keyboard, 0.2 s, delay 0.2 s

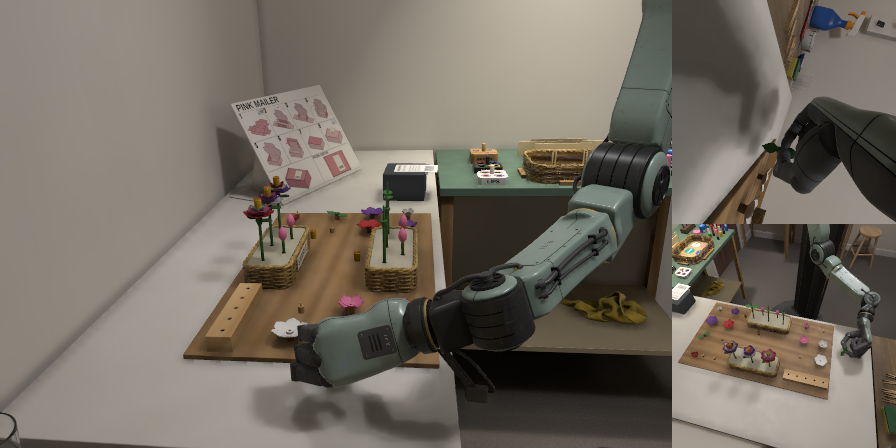R -45 435 694, -49 41 77, -84 0 -54, 0, tips 23 44 129, 25 66 131, 8 53 82, -13 50 73. Base. Camera 1261, -1 34 94, 100 4 0

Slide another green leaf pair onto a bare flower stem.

> f4 w1
